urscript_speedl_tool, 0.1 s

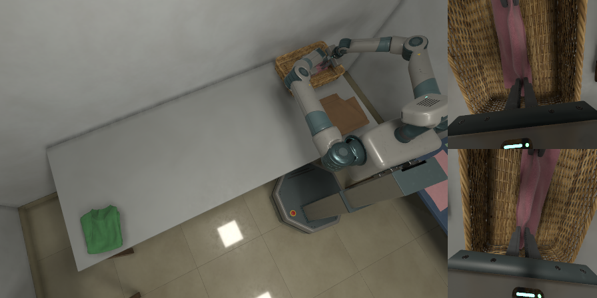R 718 1450 1119, -9 98 20, -41 -22 88, 12. L 549 1450 1042, -9 98 19, 41 21 -89, 9. Base. Camera 1519, 3 94 33, 100 -3 0

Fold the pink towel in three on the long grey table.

speedl(in_tool([-0.003, -0.046, 0.026, 0.05, 0.00, 0.01]), a=5) # right
rq_move(243) # right
speedl(in_tool([-0.004, 0.028, 0.021, 0.00, 0.00, 0.00]), a=5) # left
rq_move(242) # left
set_base([0.000, 0.000, 0.00])
